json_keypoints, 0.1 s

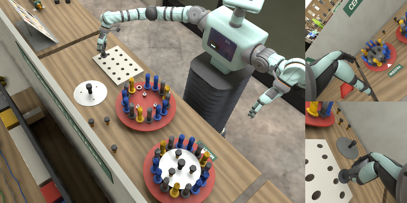R 522 -566 152, 0 -1 -100, 93 37 0, 17, tips 13 26 104, 20 55 105, 5 56 105. L 360 419 460, 0 0 -100, -100 0 0, 81, tips 13 10 103, 18 -89 104, 3 -90 105. Base. Camera 1099 582 1291, -40 -44 -80, -78 63 4
{"right": {"points": [521.6, -565.6, 271.7, 504.1, -573.1, 151.8, 538.9, -559.4, 151.7], "thumb": [12.5, 25.6, 103.7], "index": [20.4, 55.3, 105.0], "middle": [5.3, 55.9, 104.8]}, "left": {"points": [359.4, 418.7, 580.0, 309.4, 418.8, 459.9, 410.0, 418.7, 460.1], "thumb": [12.7, 10.3, 103.3], "index": [17.8, -89.0, 104.3], "middle": [3.4, -89.5, 105.2]}, "base": [0.0, 0.0, 0.000]}

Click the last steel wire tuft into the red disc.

{"right": {"points": [517.5, -532.1, 288.1, 507.8, -536.8, 168.1, 527.8, -526.9, 168.1], "thumb": [14.6, 42.6, 97.6], "index": [19.0, 47.0, 102.8], "middle": [5.1, 47.0, 101.5]}, "left": {"points": [359.8, 419.2, 579.7, 309.7, 419.2, 459.6, 410.3, 419.1, 459.8]}, "base": [0.0, -0.1, 0.000]}
